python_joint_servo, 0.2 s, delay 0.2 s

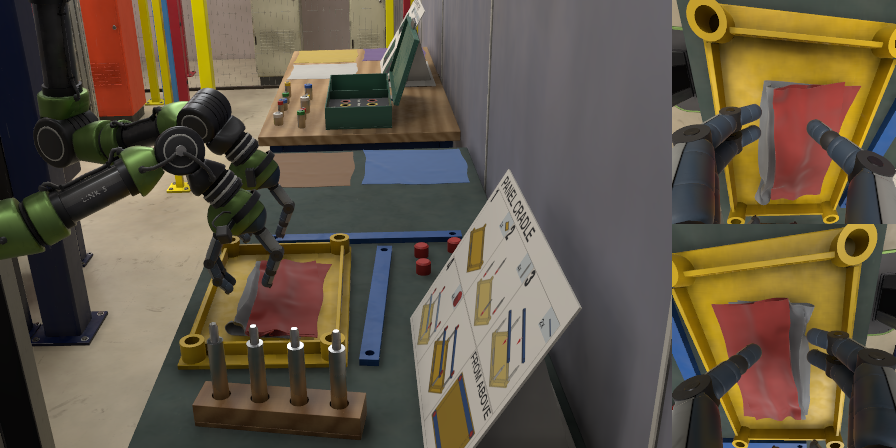R joints -24 -12 121 -18 -69 -154, 432 -101 99, 6 0 -100, -100 1 -6, 44, tips 0 -31 146, 12 30 147, -12 30 146. L joints -26 -12 120 -18 -69 -155, 434 89 100, 6 0 -100, 100 -1 6, 44, tips 0 31 146, 12 -30 147, -12 -30 147. Torso joints 717. Base. Camera 633 -1183 668, -5 91 -40, 100 3 -4
right.servo_j([-0.425, -0.215, 2.113, -0.316, -1.204, -2.695])
right.gripper.move(0.044)
right.move_thumb(0.000, -0.031, 0.146)
right.move_index(0.012, 0.030, 0.147)
right.move_middle(-0.012, 0.030, 0.146)
left.servo_j([-0.449, -0.201, 2.101, -0.313, -1.205, -2.701])
left.gripper.move(0.044)
left.move_thumb(0.000, 0.031, 0.146)
left.move_index(0.012, -0.030, 0.147)
left.move_middle(-0.012, -0.030, 0.147)
torso.move(0.717)
base.move(0.000, 0.000, 0.000)

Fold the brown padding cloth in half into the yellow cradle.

right.servo_j([-0.402, -0.163, 2.105, -0.268, -1.305, -2.739])
right.move_thumb(0.000, -0.031, 0.145)
right.move_index(0.012, 0.031, 0.147)
left.servo_j([-0.419, -0.148, 2.093, -0.257, -1.311, -2.752])
